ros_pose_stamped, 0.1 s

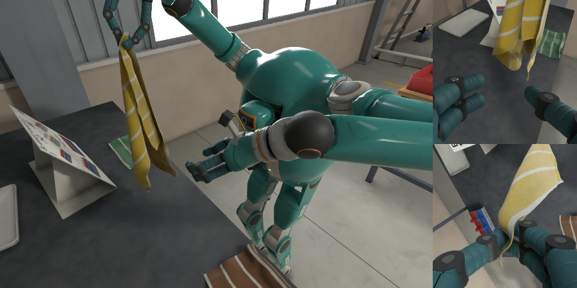R 504 -36 1388, 42 2 -91, -86 33 -39, 0, tips 0 -5 146, 12 5 148, -12 4 147. L 461 165 1172, 37 -77 -52, -90 -44 2, 40, tips 0 29 145, 12 -28 146, -12 -28 147. Base. Camera 667 527 1513, -45 -67 -59, -81 58 -4
right_pose: {position: {x: 0.5037, y: -0.0362, z: 1.3883}, orientation: {x: -0.566, y: 0.796, z: -0.116, w: 0.180}}
right_gripper: {position: 0.0000}
right_thumb: {thumb_x: 0.0000, thumb_y: -0.0047, thumb_z: 0.1462}
right_index: {index_x: 0.0115, index_y: 0.0049, index_z: 0.1475}
right_middle: {middle_x: -0.0115, middle_y: 0.0043, middle_z: 0.1469}
left_pose: {position: {x: 0.4607, y: 0.1650, z: 1.1724}, orientation: {x: 0.744, y: -0.455, z: 0.411, w: 0.266}}
left_gripper: {position: 0.0398}
left_thumb: {thumb_x: 0.0000, thumb_y: 0.0286, thumb_z: 0.1453}
left_index: {index_x: 0.0115, index_y: -0.0285, index_z: 0.1463}
left_middle: {middle_x: -0.0115, middle_y: -0.0281, middle_z: 0.1466}
base: {forward: 0.0000, left: 0.0000, turn_left: 0.000}

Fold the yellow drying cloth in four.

right_thumb: {thumb_x: 0.0000, thumb_y: 0.0090, thumb_z: 0.1396}
right_index: {index_x: 0.0115, index_y: -0.0061, index_z: 0.1425}
right_middle: {middle_x: -0.0115, middle_y: -0.0067, middle_z: 0.1418}
left_pose: {position: {x: 0.4636, y: 0.1445, z: 1.1682}, orientation: {x: 0.717, y: -0.456, z: 0.437, w: 0.294}}
left_gripper: {position: 0.0304}
left_thumb: {thumb_x: 0.0000, thumb_y: 0.0216, thumb_z: 0.1433}
left_index: {index_x: 0.0115, index_y: -0.0225, index_z: 0.1453}
left_middle: {middle_x: -0.0115, middle_y: -0.0221, middle_z: 0.1456}
